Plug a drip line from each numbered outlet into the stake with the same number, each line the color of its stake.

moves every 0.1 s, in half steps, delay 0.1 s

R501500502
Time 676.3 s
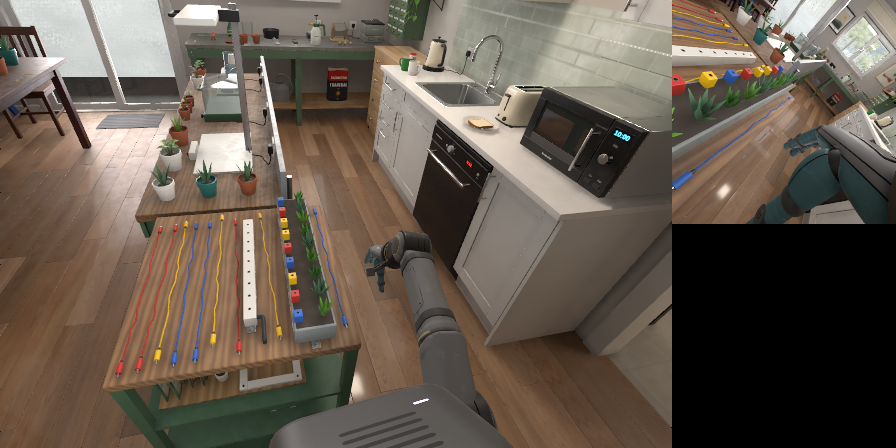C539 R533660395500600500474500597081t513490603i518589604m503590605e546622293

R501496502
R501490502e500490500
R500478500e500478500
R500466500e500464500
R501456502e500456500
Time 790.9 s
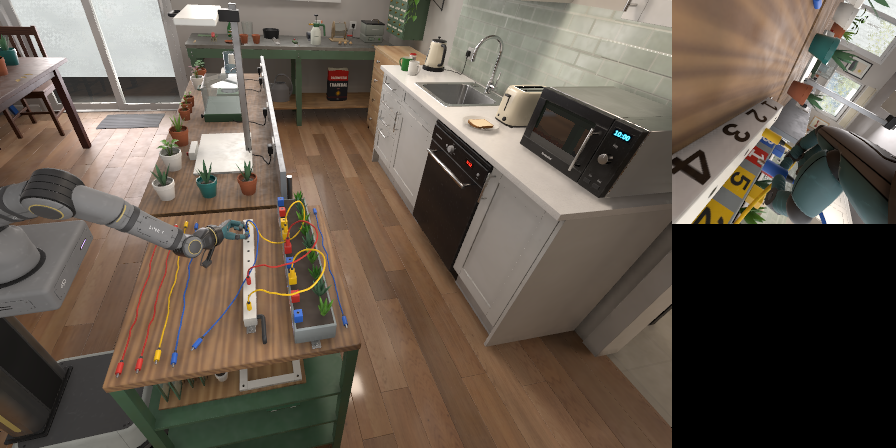C539 R438681457589534530470496595002t515528590i515547591m506538553e360606391

hold
R500506500498500501500
R499512498498500504500
R499516498
R499514498
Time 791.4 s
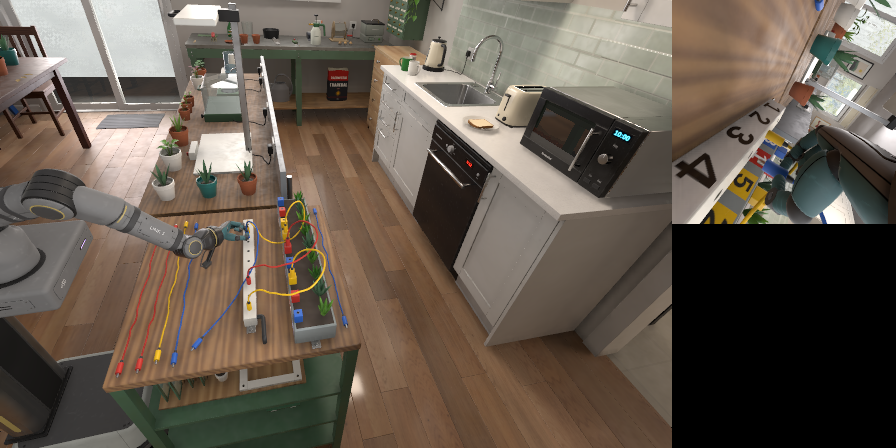C539 R438683456589535529470496595002t515528590i515547591m506538553e360606392

R500512500
R500512500
R502514499
R501514497
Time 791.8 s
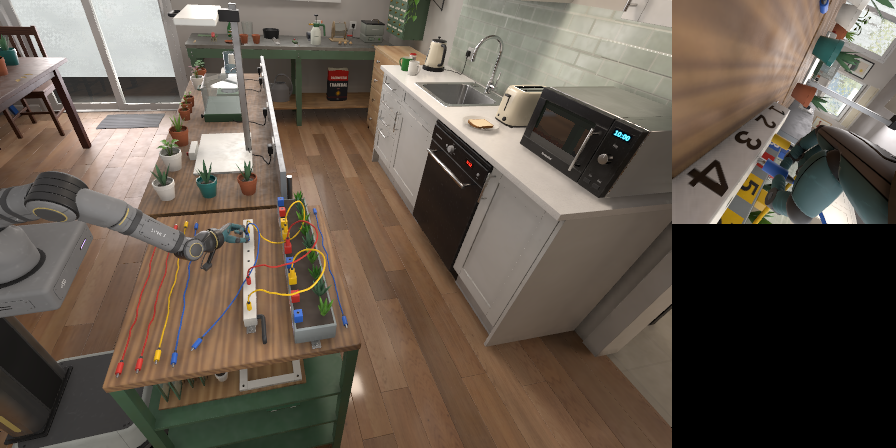C539 R438685456589536529470496595002t515528590i515547591m506538553e360608392

R501512497
hold
hold
hold
R502508499t503519488i504482487
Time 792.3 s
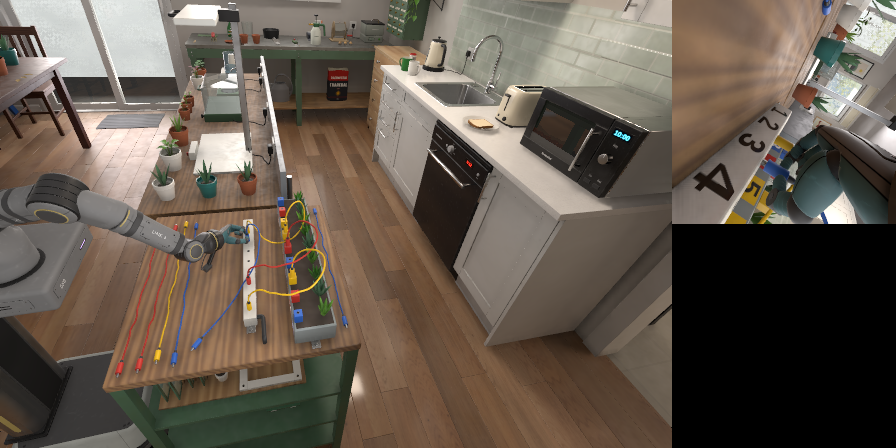C539 R438686456589535529470496595002t514528590i515547592m506538553e361609392

Rt504522485i505480484
R504514499t504523485i505478484
R503518498i505478483
R503524498
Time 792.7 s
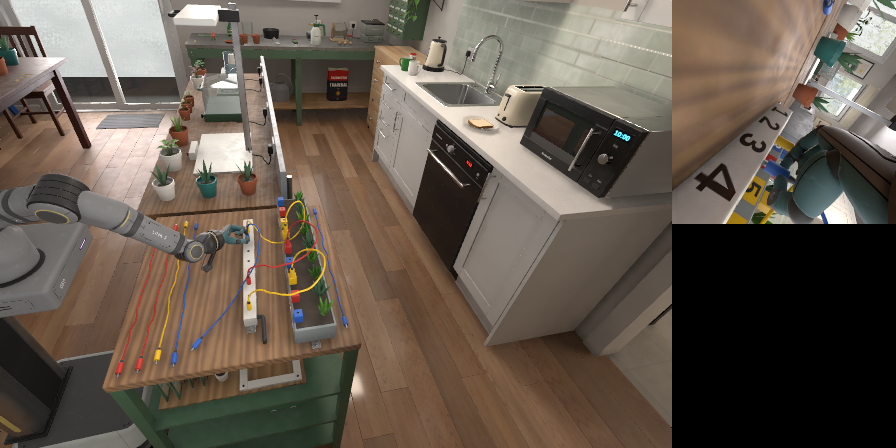C539 R438686456589535529470496595001t513529590i515547592m506538553e361609392

R501528497
hold
hold
R502510499
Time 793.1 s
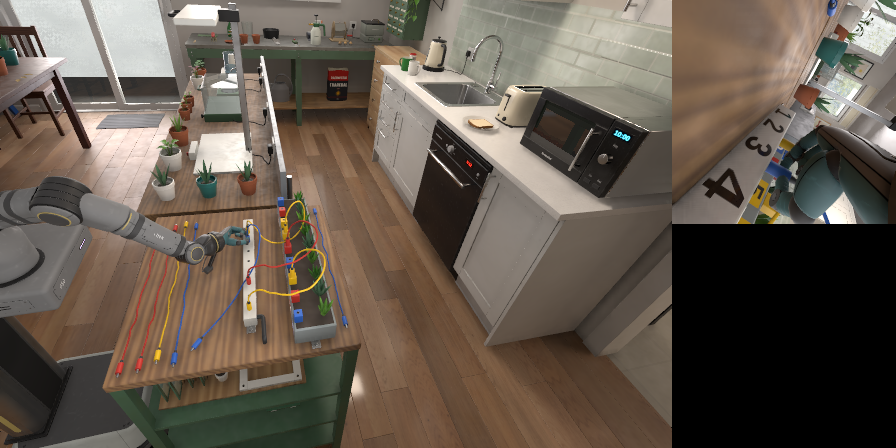C539 R438688457589535530470496595001t511529589i515547592m506538553e362611392

R502500499
R500496500
R500494500
R500494500
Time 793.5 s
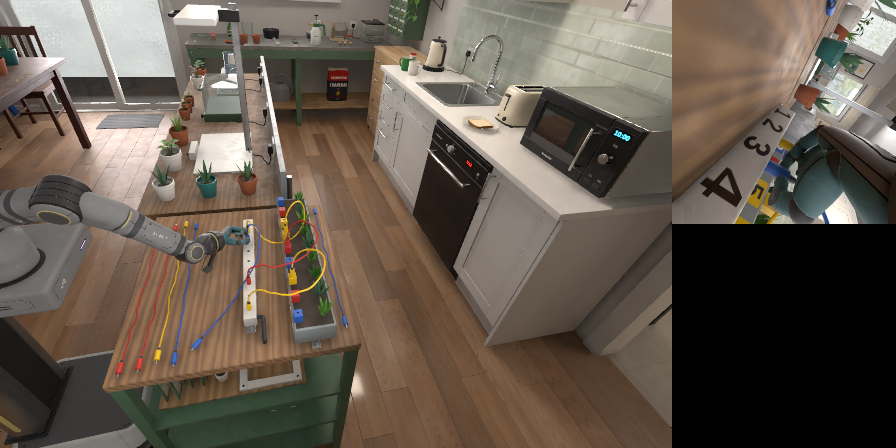C539 R438688457589536529470496595001t513529590i516547592m506538553e361610392

hold
hold
Rt503518489i504482487
Rt501507497i501493497
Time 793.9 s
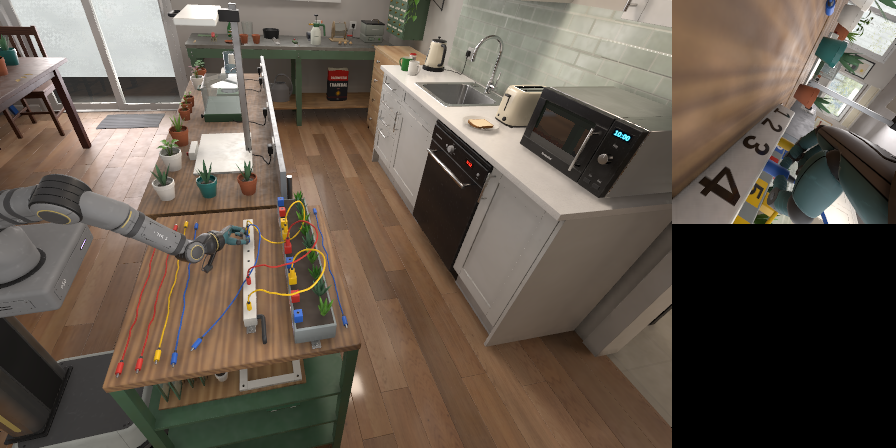C539 R438687457589536529470496595001t513529590i516547592m506538553e361610392

Rt500499500i500500501
Rt500499500i500501500
Rt500499499i500502499
Rt500498499i500502499
Rt499495499i499506499m500500501
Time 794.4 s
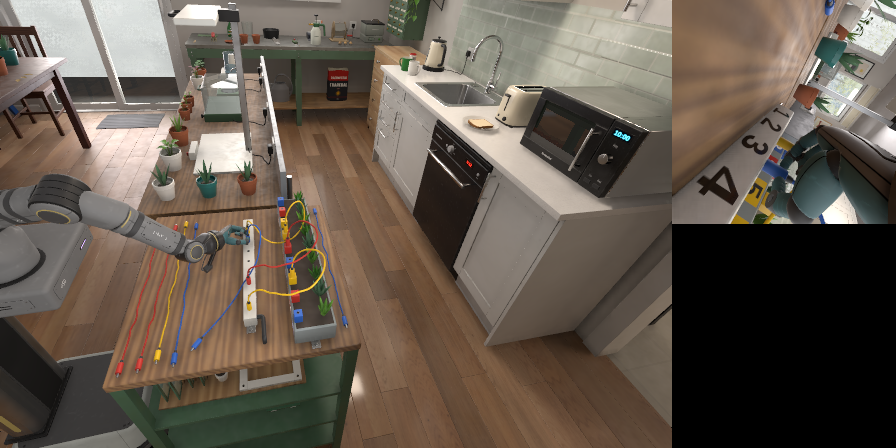C539 R438687457589536529470496595005t514526590i515549592m506538553e361609392

Rt500492501i499509499m500499505
Rt500496501i499506500m500500505
Rt501500501m500500505
Rm500500505
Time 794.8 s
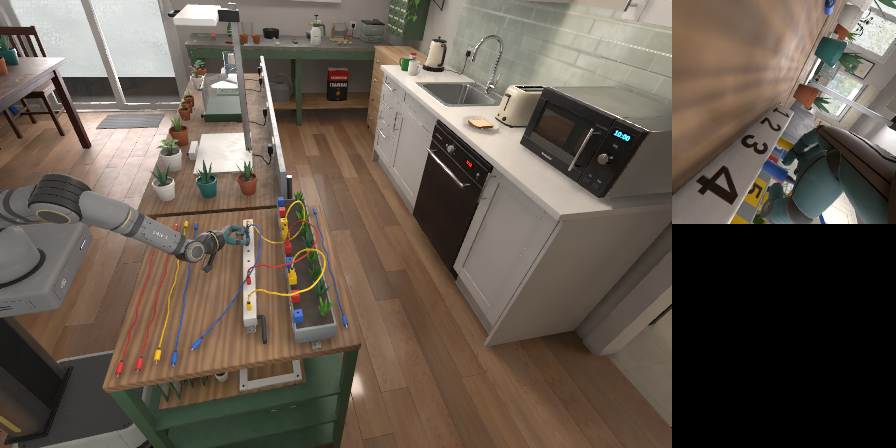C539 R438687457589536529470496595015t513520590i514557591m506537557e361609392

hold
R496498498
R473488489
R448474477503504501500m500500501e481456472
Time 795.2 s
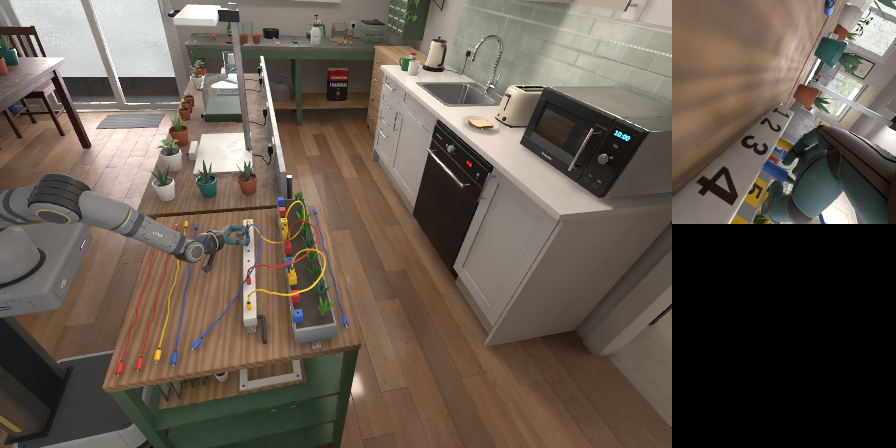C539 R438687457589536529470496595013t514522591i514557592m506537562e361609392

R435464465506520505500
R438462455513538513500
R449468450517552518500
R460474445518560519500
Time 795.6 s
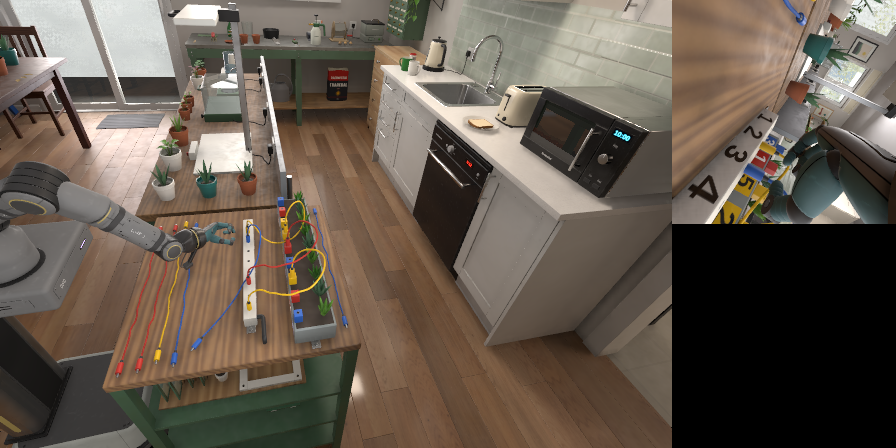C539 R427681450590539518484490598013t514522591i514557592m506537562e357600387

R471480440519562521500
R479482437521564520500
R485486432521564520500
R488488429521564520500
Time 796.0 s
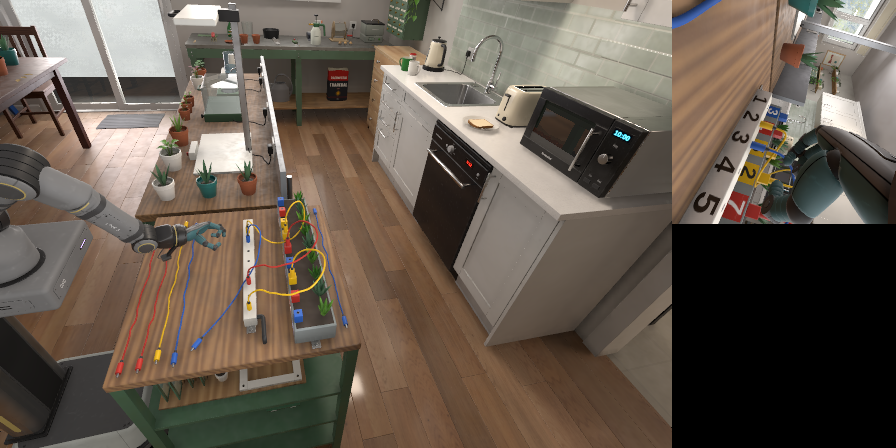C539 R422678439587549490523479595013t514522591i514557592m506537562e351591387

R493490425519564521500
R495492421521564520500
R499494416522564521500e476478497
R501498412522562521500e478480493
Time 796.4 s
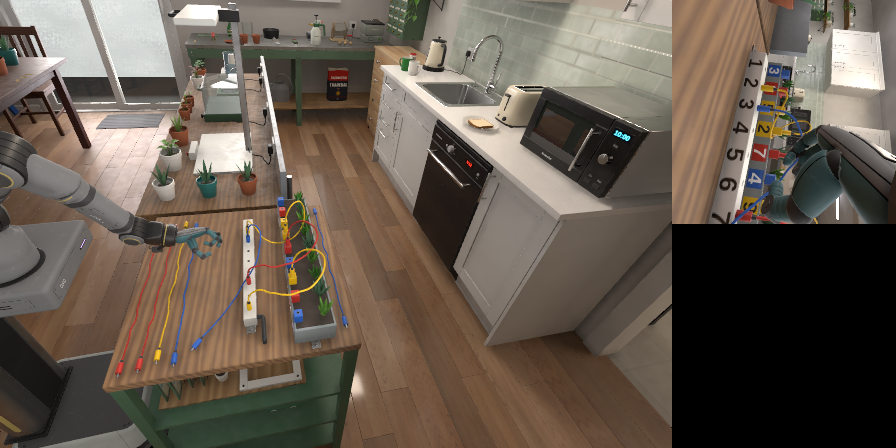C539 R420677425571562466560473576013t514522591i514557592m506537562e347585389

R503500408519562521500e481482494
R505500405519562521500e483484497
R506504402519564521500e487490495
R508506398521564520500e490494492
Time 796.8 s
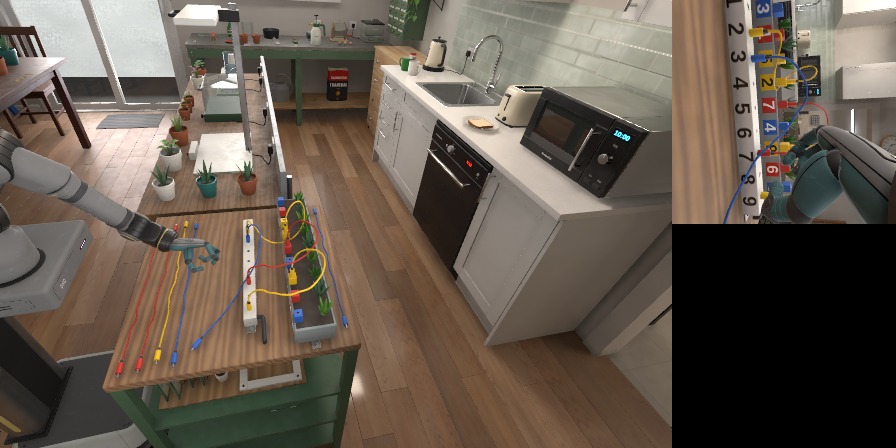C539 R420677408546575452586475544013t514522591i514557592m506537562e343582387

R508510395521564520500e497500488
R511514391521564520500e502506484
R511518388520562523500e510514479
R511524388520562523500
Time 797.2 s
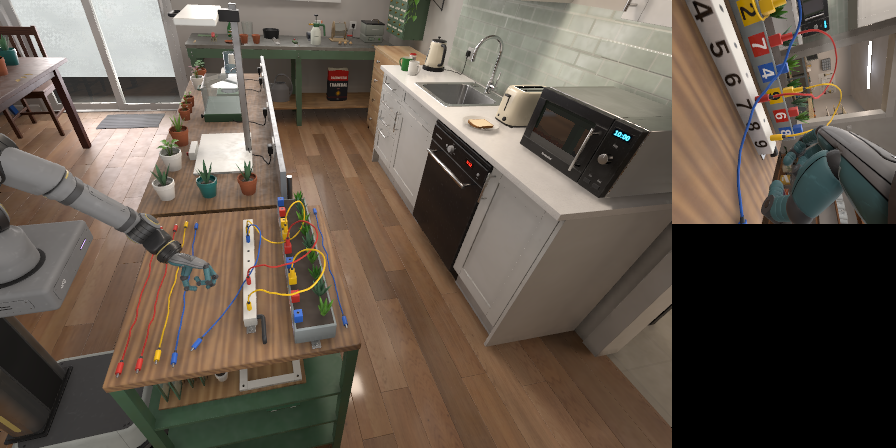C539 R420679389517585450599484505013t514522591i514557592m506537562e342582385

R511528396521560520500
R512534407518554516500
R509538428513540513500
R505538451508526509500
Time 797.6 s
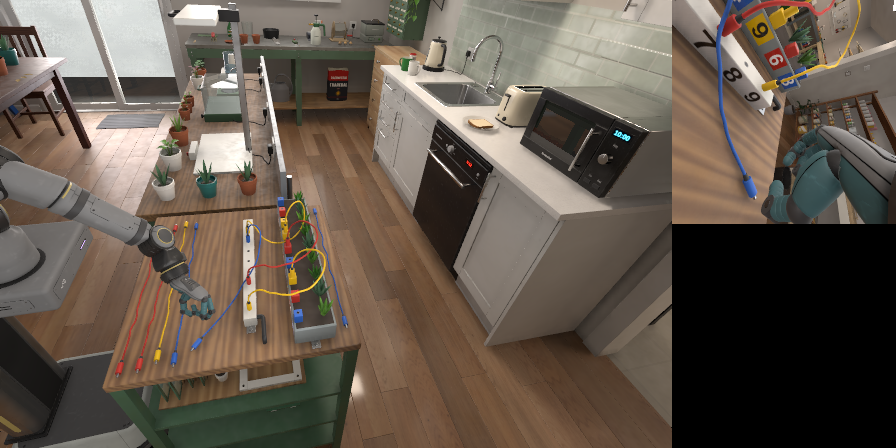C539 R422685371490591460595497469013t514522591i514557592m506537562e346587381

R502526474
hold
hold
hold
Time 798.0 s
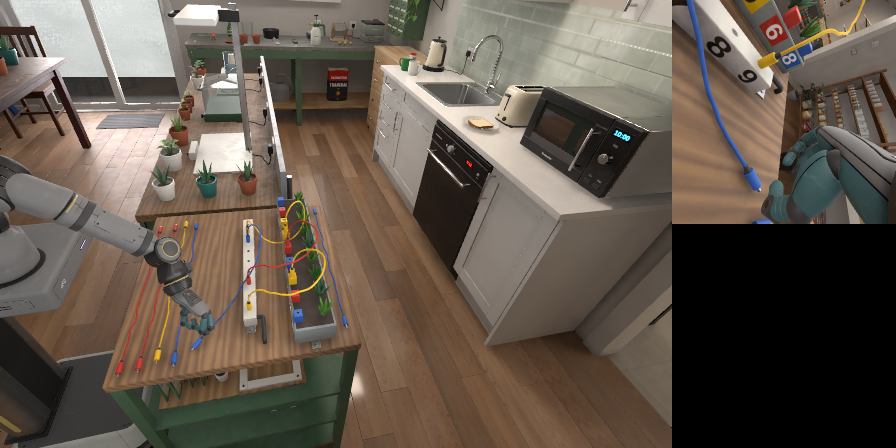C539 R422689367484592463592501462013t514522591i514557592m506537562e349591378

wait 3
R501500502
hold
hold
R499510498
R498518497
R497530495
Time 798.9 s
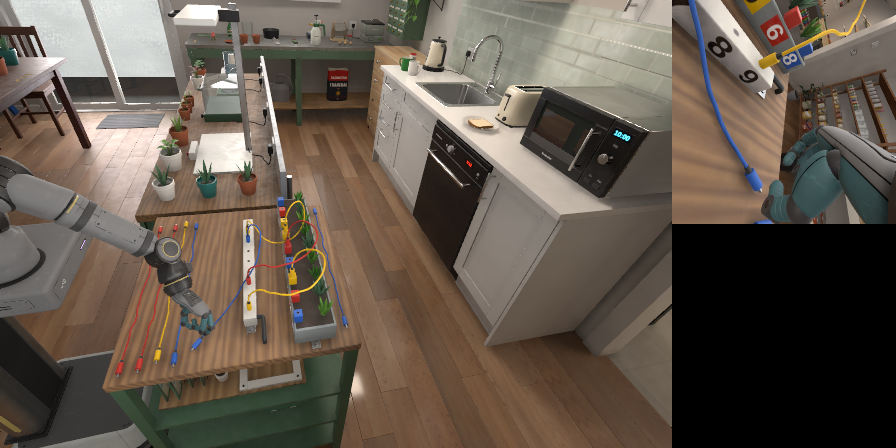C539 R422690367484592463592500462013t514522591i514557592m506537562e349591378

R497536495
R498542497
R499542498
R500536500
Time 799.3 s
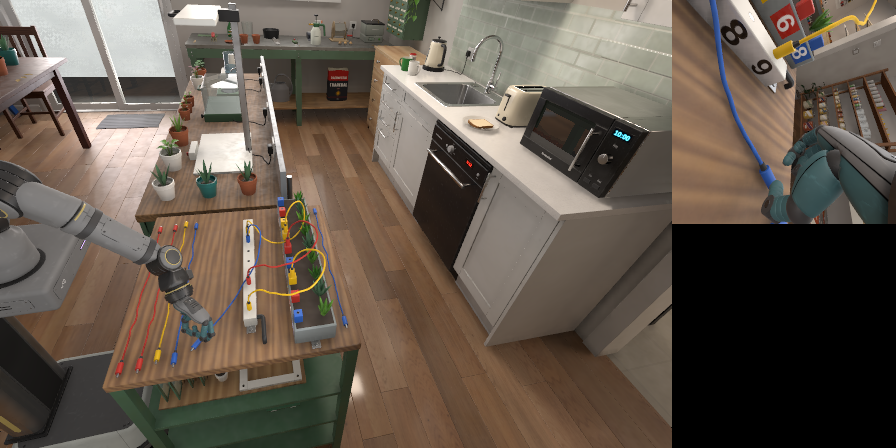C539 R421696366484592463592500462013t514522591i514557592m506537562e351595378

R500526500
R500514500
hold
hold
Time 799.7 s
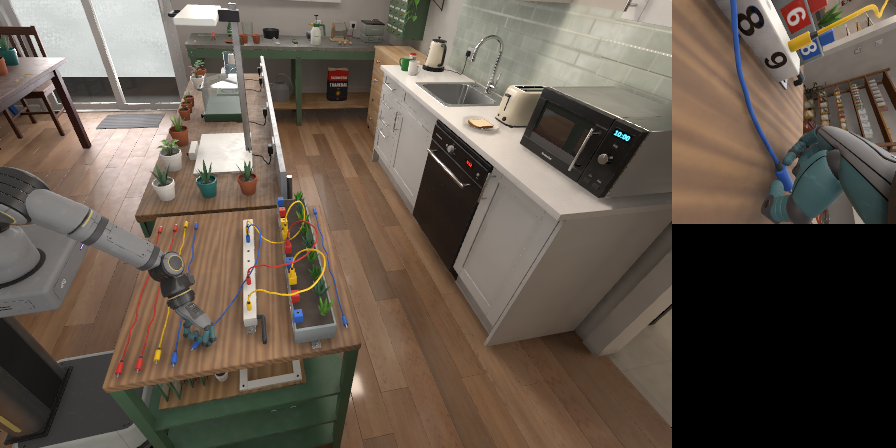C539 R421701366484591463592501462013t514522591i514557592m506537562e353598378

R500500500
hold
Rt500503500i500497500
Rt501505500i501495500
Ri501495500
Ri500495500
Ri500495500
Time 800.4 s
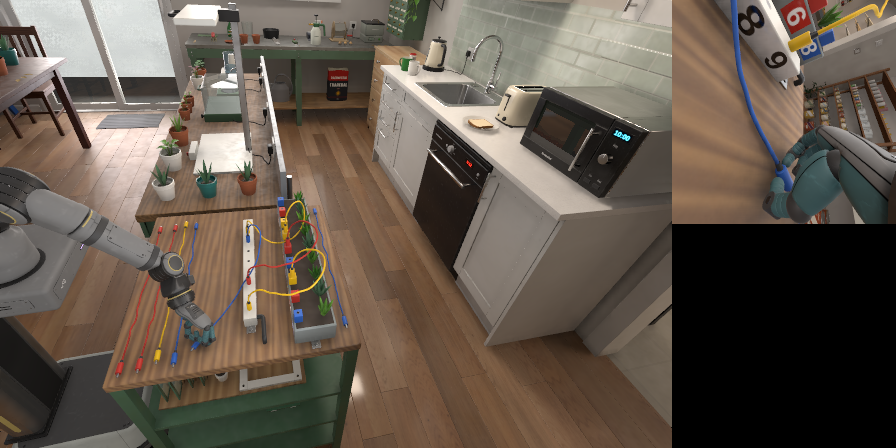C539 R421701366484592463592500462007t515526591i515553592m506537562e353598378

Rt500501500i501495500
Ri500499500
Rt500503497i501496497m500500499
Rt501509495i502491494m500500497
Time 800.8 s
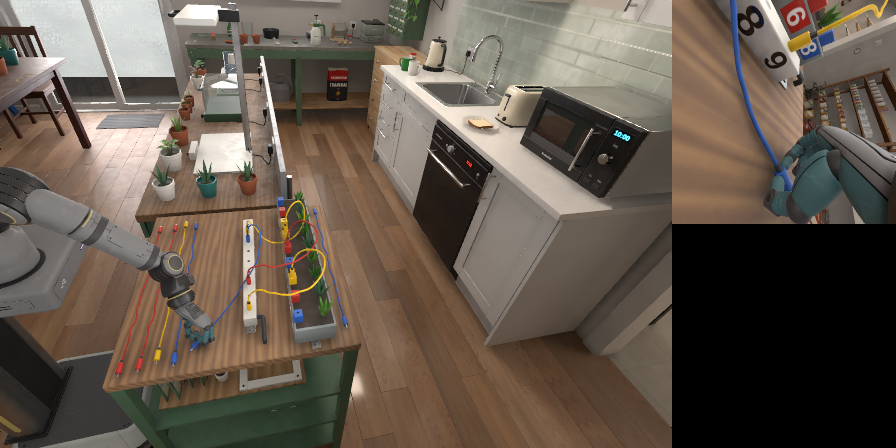C539 R421701366484592463592500462004t515526591i515549592m506537562e353598378

Rt501513493i502487492
R500494500t500508497i501492496m500500497
R503468508t500503499i499496498m500500497
R506436520t501503499e478466500
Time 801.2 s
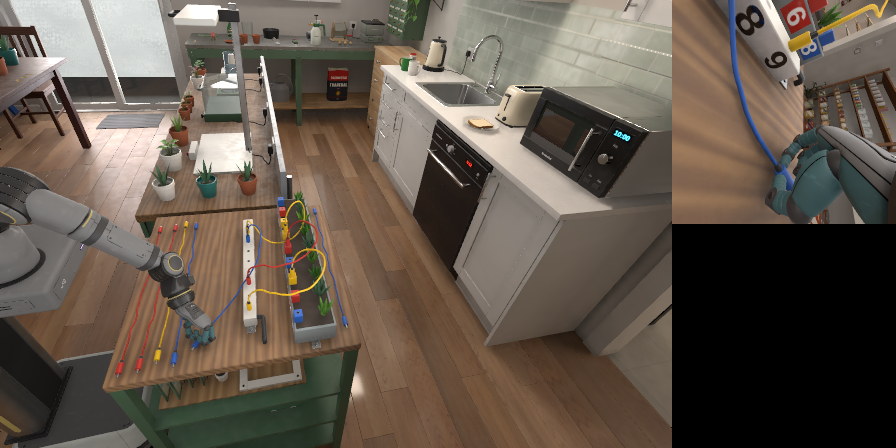C539 R421701366484592463592500462002t514528589i517548591m506537559e353598378

R514406546509500496500m500500497
R520392571520500491500t501506498i501493497
R528392597533500485500
R531400612538502481500t501507498m500500498
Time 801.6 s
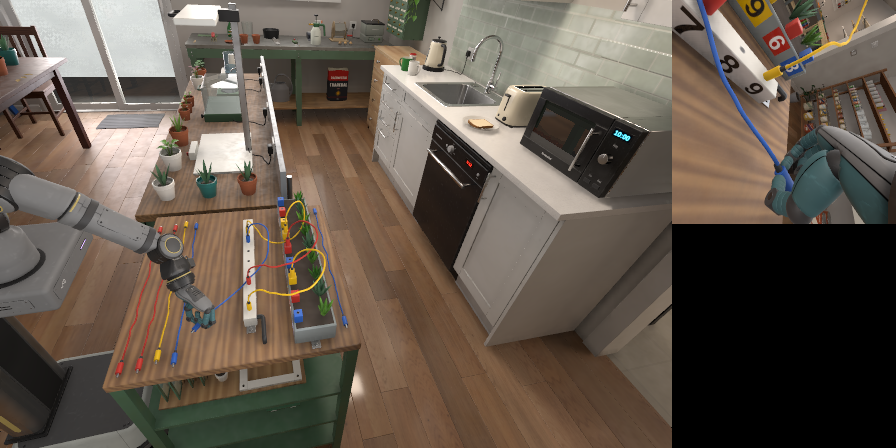C539 R423687373486594468592500462003t515527590i515548591m506537556e348590379

R533414623544502480500t501506498m500500498
R535424629549502479500m500500498
R537434632550502478500t501507497m500501498
R537442632550504478500t501506498
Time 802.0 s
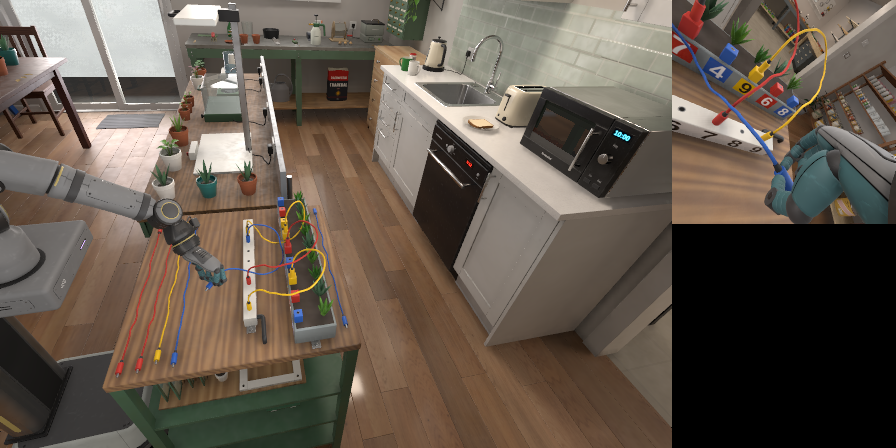C539 R429671395498600492592499461002t515527590i515548592m506537554e343584381

R537450637549504476500t501508497i502492496
R537456639549502476500t501509496i502491495
R538462641551502475500t501511495i502489494
R538468641552502477500t501512494i501488493
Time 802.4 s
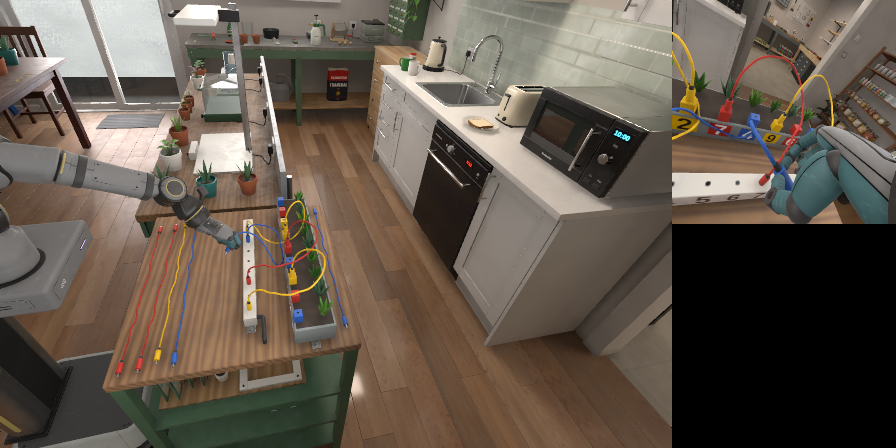C539 R436662420512597522591498458003t515528590i516548592m506538552e344583385

R538474641552502477500t502513493i502487491
R539478643552502477500t502514493i501487491e533530545
R540486644552502474500e540542548
R540492644552502474500e548560545
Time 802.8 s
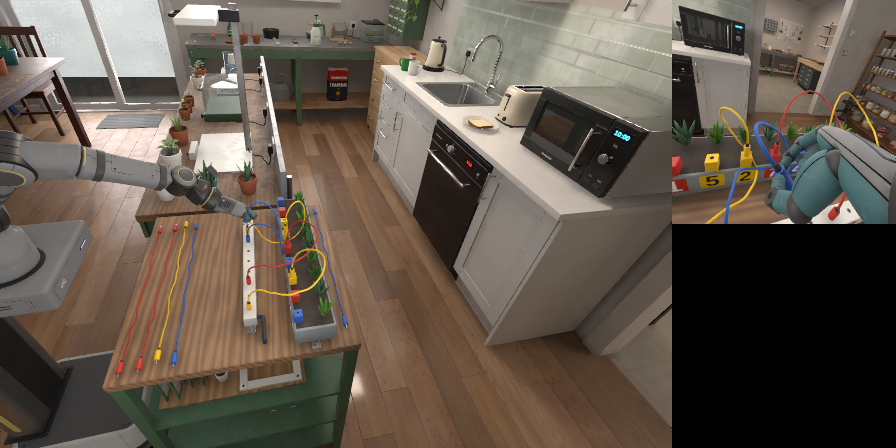C539 R443656447525583550590499457002t515528590i516547592m506538552e348587392

R540500647552502474500e554582543
R540506647554502476500e559608544
R543518648552504474500e555634557
R542528643551504475500
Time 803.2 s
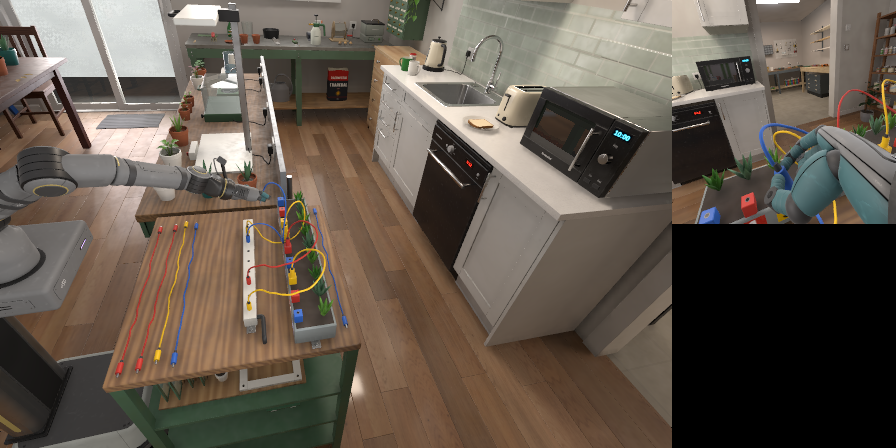C539 R450655474536558573590500455002t516528590i515547592m506538552e357600400

R538548631541504479500
R532562611530502484500
R522570575516502492500
R511564541
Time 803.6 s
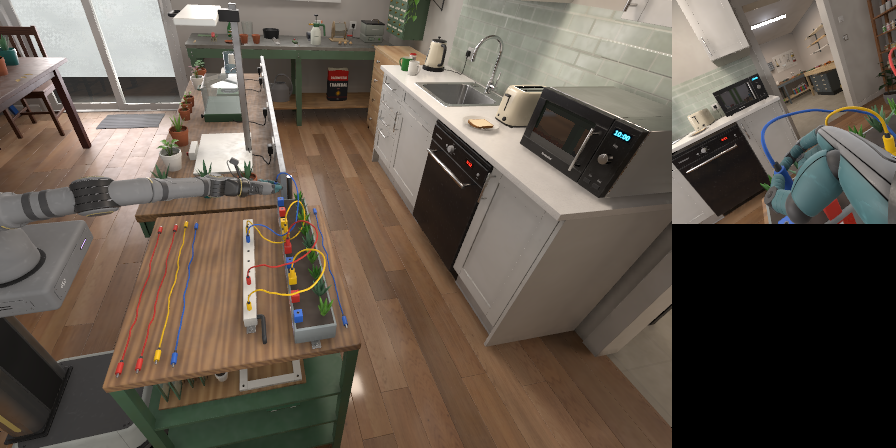C539 R458661498543533584589502454002t516528590i515547592m506538552e361625416

R505542514
Rt501512494i503488492
Rt501507497i502492496
Rt500505498i501494497
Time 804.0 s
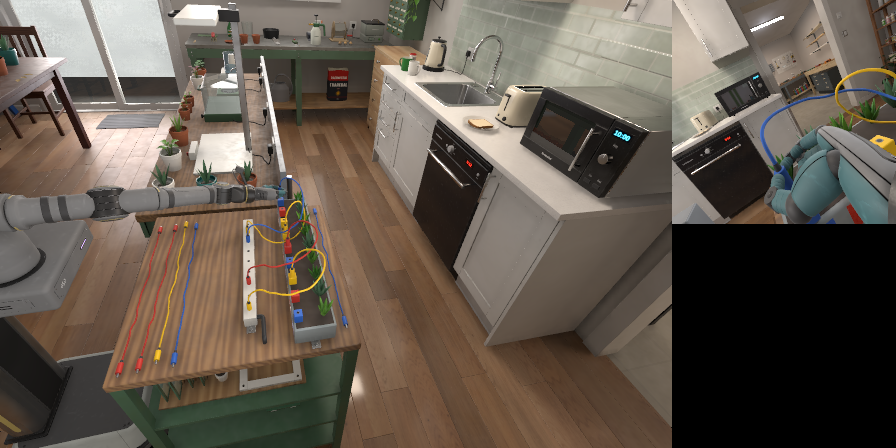C539 R459669504544530585589502454002t516528590i515547592m506538552e357637427

hold
Rt500506497
Ri501494496
hold
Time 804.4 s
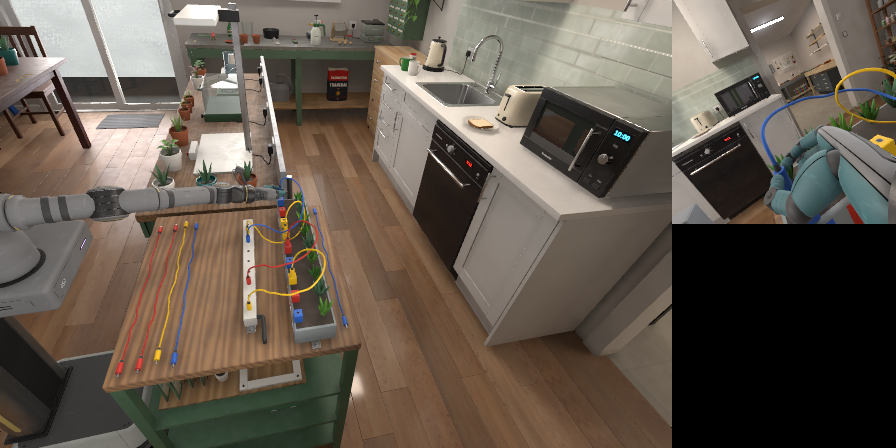C539 R459670504544530585589501454003t516527590i515547592m506538552e357637427

R499498496
hold
hold
hold
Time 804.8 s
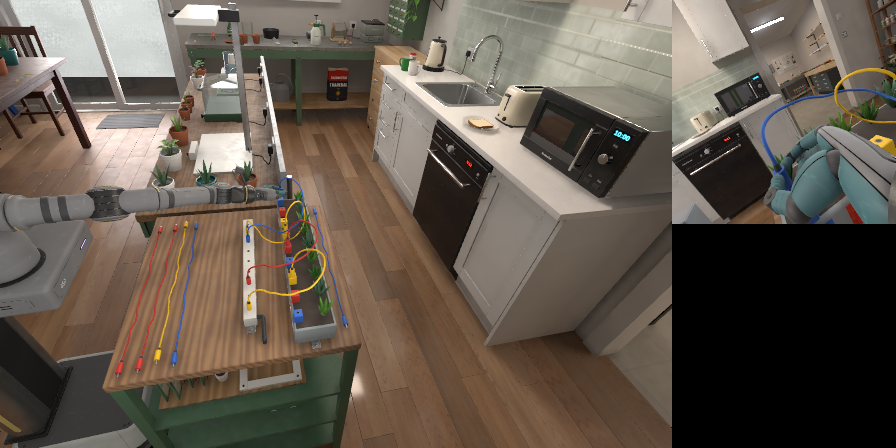C539 R459670504544530585589501454003t516527590i515548592m506538552e357637426

R501504497501500497500
R499512498
R499514498
R499514498
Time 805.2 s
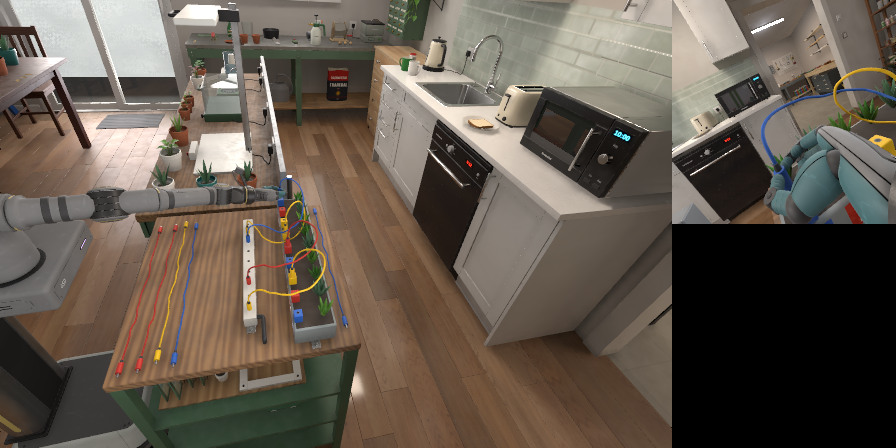C539 R459670503544529585589500454003t516527590i515548592m506538552e357638427

R501512497
R501512497
R500512500
R498514501
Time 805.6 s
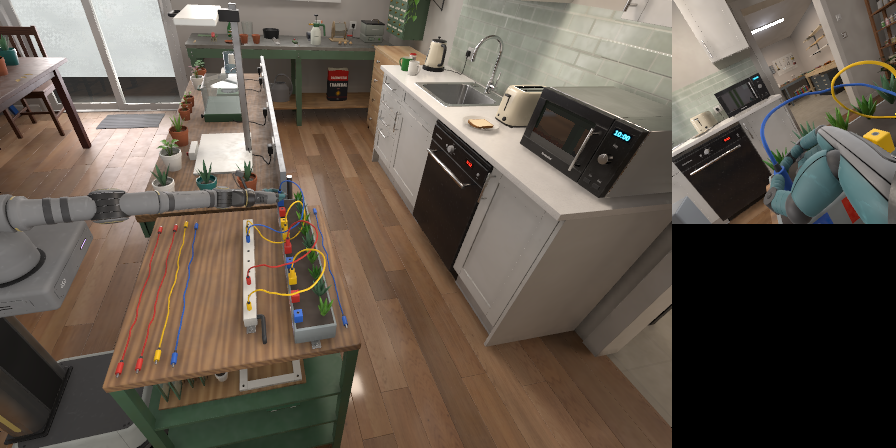C539 R459673503544529585589500454003t516527590i515548591m506538552e356640428

Rt500508497i502492496
Rt500509497i502491495
Rt499510496i502490494
Rt499511495i501488492
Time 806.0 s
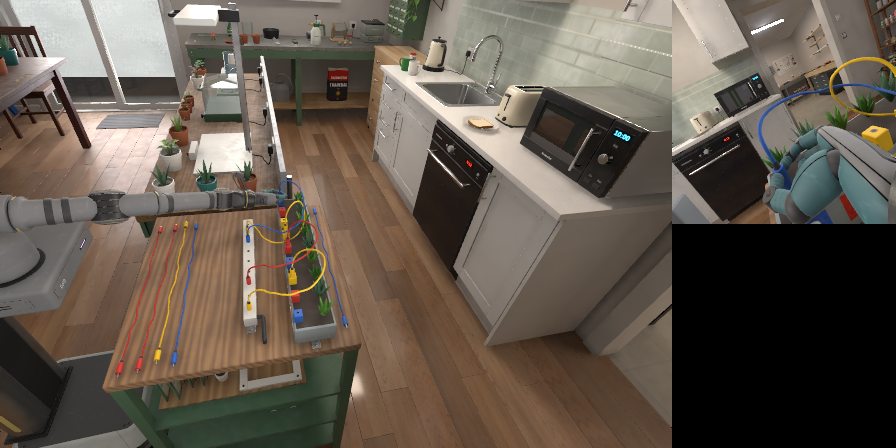C539 R459674503544529585589500454002t517528590i517548592m506538552e354642429

R498504501500500500500t499512494i501487491
Rt499513494i501486491
hold
R498508501
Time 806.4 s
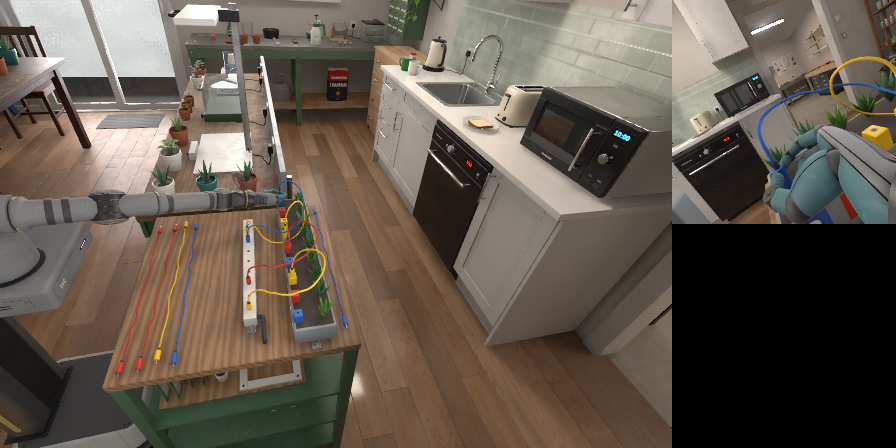C539 R459674503545529585588500453002t517528590i517548592m506538552e354642430

R498512501
hold
hold
hold
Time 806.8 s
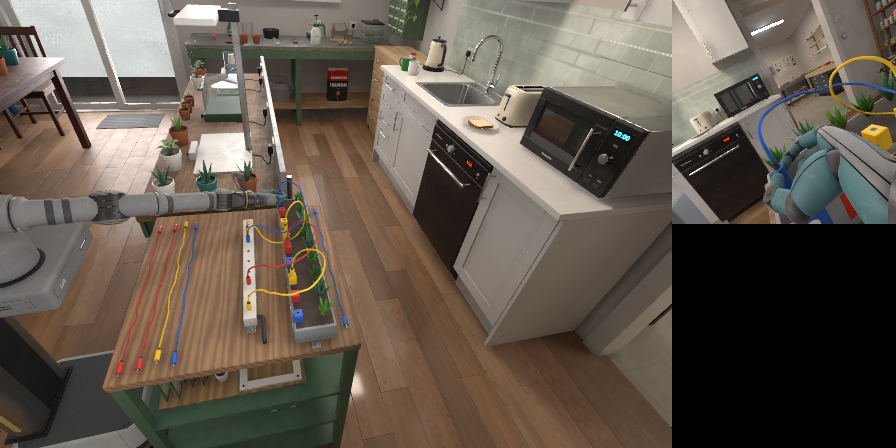C539 R459674503545529585588500453002t517528590i517548592m506538552e353643431

hold
R498508497 B501501500
R497508492 B501503500
R497508488 B502506500
R495508482 B503508500
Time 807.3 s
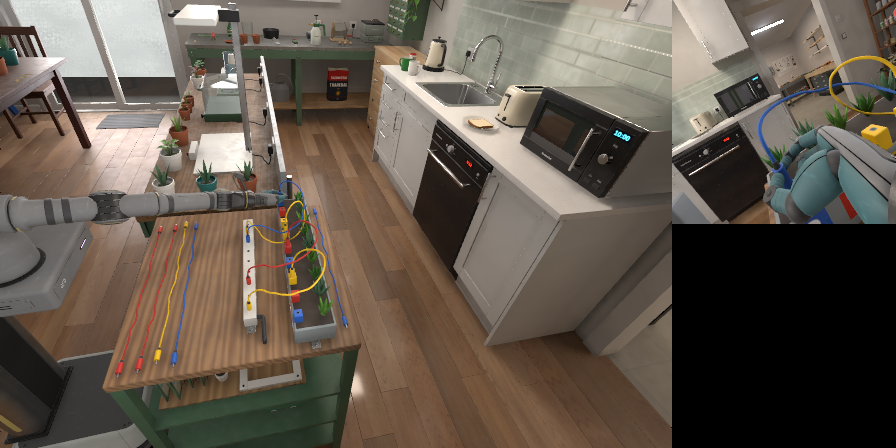C539 R459674503545529585588500453002t517528590i517548592m506538552e355642429

R494508477 B505510500
R494508473 B505512500
R494508470 B506513500
R492508467 B506514500
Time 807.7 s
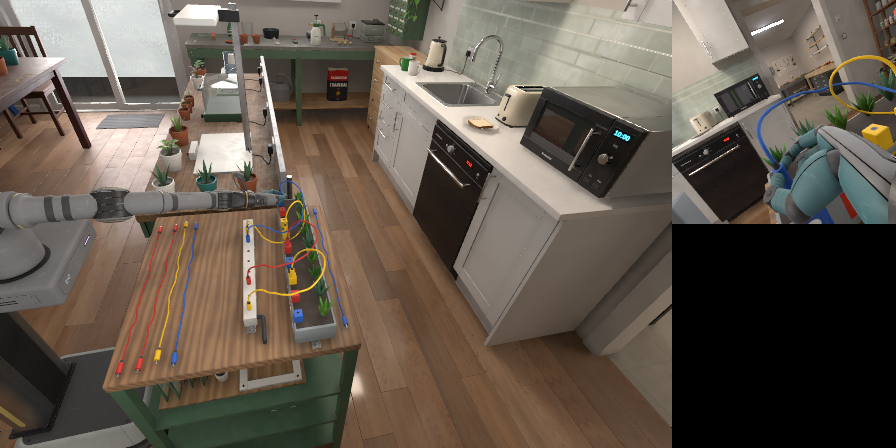C539 R459675504545529585588500453002t517528590i517548592m506538552e360637426

R492508464 B506514500
R492508464 B506514500
R494508466 B506514500
R494508466 B506514500
